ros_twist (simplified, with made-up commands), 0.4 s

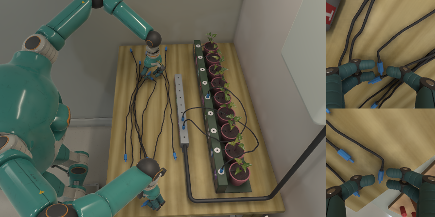R 468 -284 26, -5 -1 -100, 72 -70 -3, 18, tips 0 -18 129, 12 17 130, -12 17 131. L 516 337 25, -5 2 -100, -87 -50 4, 19, tips 0 18 130, 12 -17 130, -12 -17 130. Base. Camera 504 -645 1009, 4 62 -78, 100 -7 -1

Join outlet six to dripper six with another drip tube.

right_twist: {linear: {x: 0.003, y: 0.004, z: -0.059}, angular: {x: 0.00, y: 0.01, z: -0.03}}
right_gripper: {position: 0.018}
right_thumb: {thumb_x: 0.000, thumb_y: 0.000, thumb_z: 0.000}
right_index: {index_x: 0.000, index_y: 0.000, index_z: 0.000}
right_middle: {middle_x: 0.000, middle_y: 0.000, middle_z: 0.000}
left_twist: {linear: {x: 0.002, y: -0.005, z: -0.059}, angular: {x: 0.00, y: 0.00, z: 0.00}}
left_gripper: {position: 0.019}
left_thumb: {thumb_x: 0.000, thumb_y: 0.000, thumb_z: 0.000}
left_index: {index_x: 0.000, index_y: 0.000, index_z: 0.000}
left_middle: {middle_x: 0.000, middle_y: 0.000, middle_z: 0.000}
cmd_vel: {linear: {x: 0.000, y: 0.000}, angular: {z: 0.000}}
